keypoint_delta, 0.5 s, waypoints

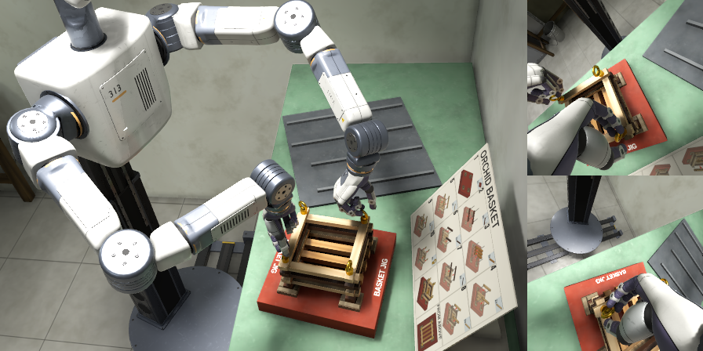R -81 1011 778, 20 88 -43, -23 47 85, 16, tips 15 31 124, 24 62 125, 6 63 126, -10 41 66, -21 39 59. L 118 999 871, 46 88 -12, 88 -47 -11, 16, tips 15 -30 125, 25 -58 124, 6 -63 125, -10 -40 65, -22 -39 58. Base. Camera 1198, -9 70 71, 99 12 0

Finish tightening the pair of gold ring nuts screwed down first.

R467483443592498619538502574t500499500i499502500m501500500r500500500l500500499 L495526484507498515498502507t500500500i498493502m500501500r500500500l500500500 B500499499
